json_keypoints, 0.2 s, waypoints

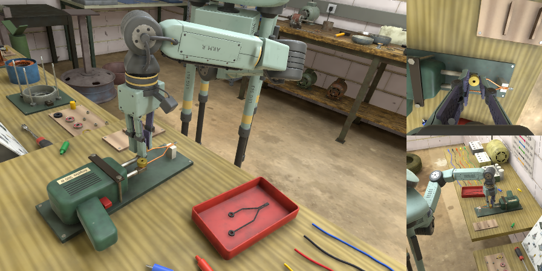R 720 -30 971, 0 0 -100, -96 27 0, 19. Camera 1180 226 1336, -82 -21 -53, -31 95 11
{"arm": {"points": [719.4, -30.4, 1091.3, 738.9, -35.4, 971.3, 701.2, -25.0, 971.2]}}

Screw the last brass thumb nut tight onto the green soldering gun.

{"arm": {"points": [720.3, -30.7, 1090.8, 732.2, -42.2, 970.9, 709.5, -19.5, 970.7]}}
